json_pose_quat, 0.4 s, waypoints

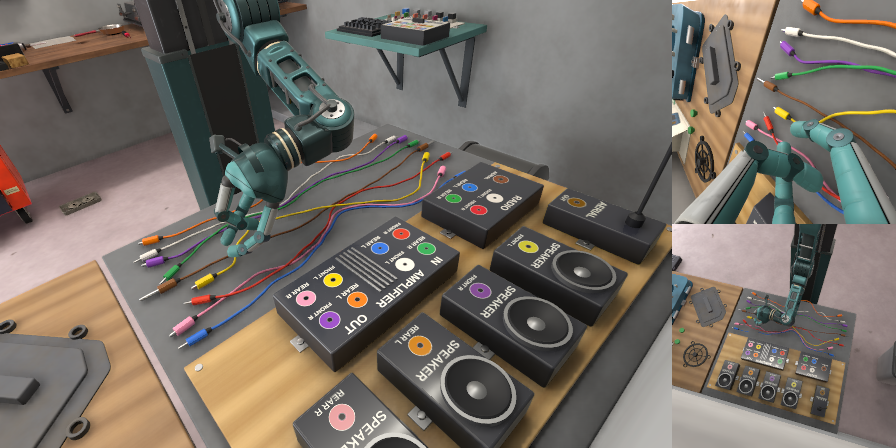R 318 -223 63, -11 -64 -76, 13 75 -65, 27, tips 0 30 106, 16 9 152, -16 9 152. Base. Camera 791 -368 436, -63 48 -61, 65 76 -8
{"arm": {"position": [0.318, -0.223, 0.063], "rotation": [0.029, -0.082, -0.935, 0.343], "gripper": 0.027, "thumb": [0.000, 0.030, 0.106], "index": [0.016, 0.009, 0.152], "middle": [-0.016, 0.009, 0.152]}, "base": [0.000, 0.000, 0.000]}

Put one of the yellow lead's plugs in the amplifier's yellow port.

{"arm": {"position": [0.312, -0.266, 0.019], "rotation": [0.000, 0.001, -0.940, 0.341], "thumb": [0.000, 0.030, 0.107], "index": [0.016, 0.010, 0.152], "middle": [-0.016, 0.010, 0.152]}}
